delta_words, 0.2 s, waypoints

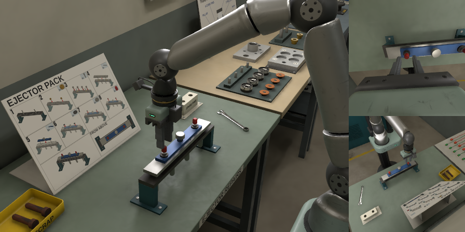R -19 625 942, 0 100 0, 52 0 86, 30. Camera 795, 1 50 86, 100 -1 0

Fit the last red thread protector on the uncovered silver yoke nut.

R right 12 up 36 near 6
